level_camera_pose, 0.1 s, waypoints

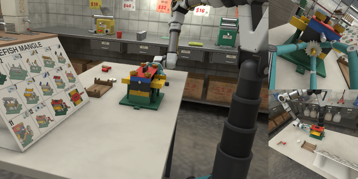R 95 342 1125, -27 8 -96, -96 -2 27, 34, tips 0 -23 199, 21 12 199, -20 12 199. Base. Camera 413, 2 34 94, 100 -6 0
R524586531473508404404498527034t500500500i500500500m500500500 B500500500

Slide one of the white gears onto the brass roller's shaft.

R524585531473508404404497527041t500496500i503502500m497502500
